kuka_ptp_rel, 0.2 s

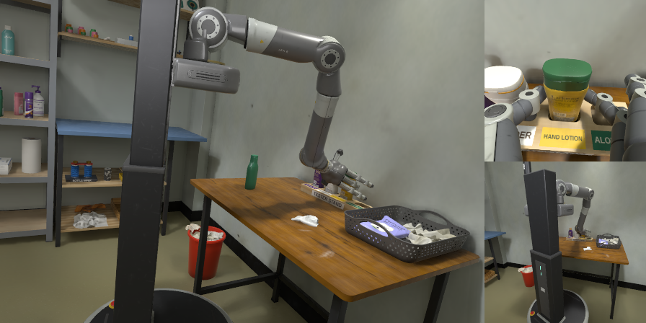R joints 10 87 22 91 0 -63 85, 754 165 852, 85 30 -44, 33 -94 -1, 56, tips 0 -41 176, 30 100 175, 0 38 178, -30 100 175. Torso joints 968. Base. Camera -46 -1096 1162, 23 95 -19, 97 -21 13

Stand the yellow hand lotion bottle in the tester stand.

PTP_REL {A1 0.07, A2 -0.08, A3 0.03, A4 0.20, A5 0.03, A6 -0.17, A7 0.00}
GRIP(60.4)
SET_thumb({thumb_x 0.0, thumb_y -2.5, thumb_z 0.0})
SET_middle({middle_x 0.0, middle_y 2.6, middle_z 0.2})
